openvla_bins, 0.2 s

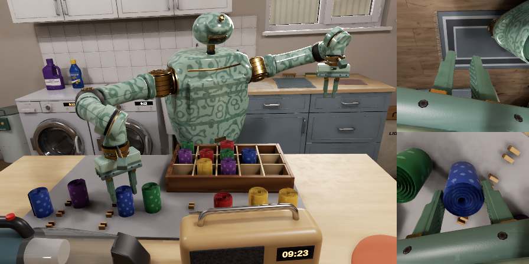R -207 170 762, 4 93 37, -79 26 -56, 48. L 523 -149 1096, 4 93 37, -95 -8 31, 20. Base. Camera 504, -4 -93 -37

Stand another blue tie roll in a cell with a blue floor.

128 119 124 128 128 128 103 128 128 128 128 128 128 47 128 128 128
